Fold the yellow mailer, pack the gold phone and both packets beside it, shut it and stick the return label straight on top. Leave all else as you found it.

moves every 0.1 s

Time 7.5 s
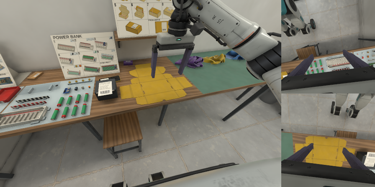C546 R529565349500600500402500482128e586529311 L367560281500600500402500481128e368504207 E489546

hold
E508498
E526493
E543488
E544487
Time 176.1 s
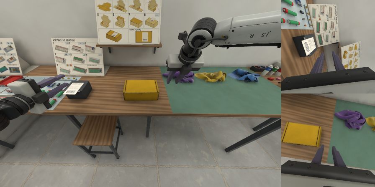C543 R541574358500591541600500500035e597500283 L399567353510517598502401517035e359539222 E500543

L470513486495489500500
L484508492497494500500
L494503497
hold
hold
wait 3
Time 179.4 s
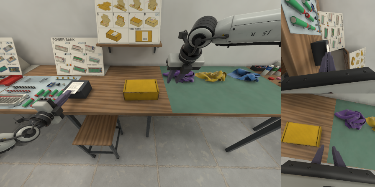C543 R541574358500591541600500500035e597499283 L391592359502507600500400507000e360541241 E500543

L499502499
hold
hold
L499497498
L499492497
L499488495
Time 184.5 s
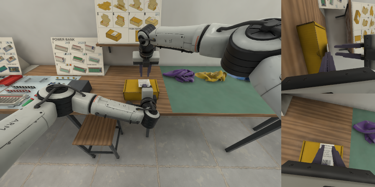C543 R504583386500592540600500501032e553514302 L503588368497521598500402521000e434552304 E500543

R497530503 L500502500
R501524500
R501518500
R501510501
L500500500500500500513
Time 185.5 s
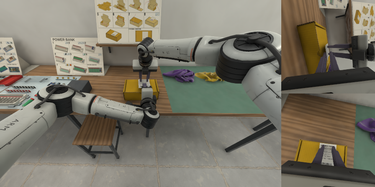C543 R503591387500591541600500501032e553519303 L503588368497521598500402521013e434552304 E500543

hold
hold
hold
L501499495
L501498488
L500498480
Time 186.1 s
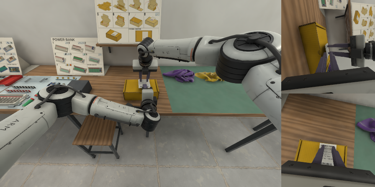C543 R503591387500591541600500501032e553519303 L504587364497521598500402521013e434552304 E500543

R500504500 L497496478e499499500
R500496498 L485488486e487490501
R500488494 L472480497
R500488483 L465479505
R501497473 L463482510
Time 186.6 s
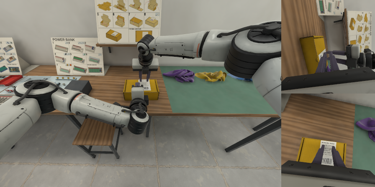C543 R504588381500591541600500501032e556515302 L491580360497521598500402521013e423548304 E500543

R501509481 L462487514
R500517494499500500500 L462490516500500500527e464485490
R500514499 L462492518
L462494519
L463495520
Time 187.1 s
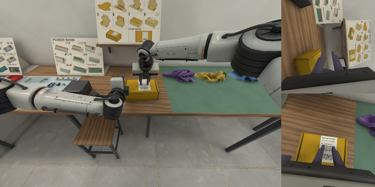C543 R504592378500591541600500501032e559514302 L470575370497521598500402521039e402541298 E500543

R500504499 L463495520
R500496497 L463495520e471491482
R501488493e503488496 L462495520e475491482
R501488481 L463495519e477492482
R501496470 L465495518
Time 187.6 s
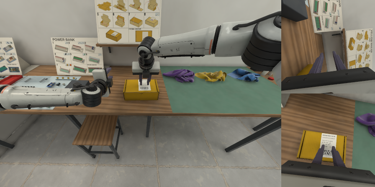C543 R504589372500591541600500501032e561510301 L450572381497521598500402521040e387536288 E500543

R500510478 L479498511
R500517493 L493499504
R500514500
hold
hold
R500502500
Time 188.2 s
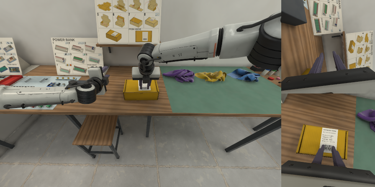C543 R504592369500591541600500501032e563509300 L446571383497521598500402521040e383536285 E500543

R500488500
R501470500 L500500500
R508459500
R517461500
R530472501
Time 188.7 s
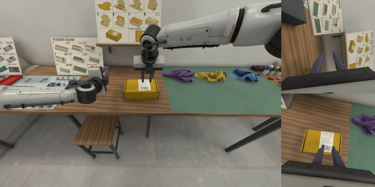C543 R508577368500591541600500501032e567503297 L446571383497521598500402521040e383536285 E500543

R540482501
R546487501e535493487
R547489501e535495486
R546490501e533498486
R546491501
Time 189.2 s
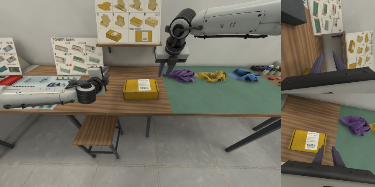C543 R532569369500591541600500501032e586500290 L446571383497521598500402521040e383536285 E500543

R546491501
R543492500
R526496500
R508499500
hold
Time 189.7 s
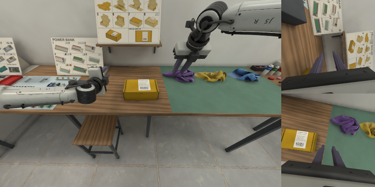C543 R549566369499591541600500501032e597501284 L446571383497521598500402521040e383536285 E500543

hold
R500500500500500500500
hold
hold
hold
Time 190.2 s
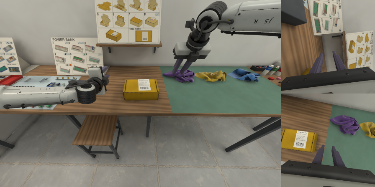C543 R549566369500591540600500501032e597501284 L446571383497521598500402521040e383536285 E500543

hold
hold
hold
hold
hold
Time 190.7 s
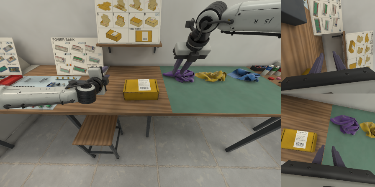C543 R549566369500591540600500501032e597501284 L446571383497521598500402521040e383536285 E500543

done
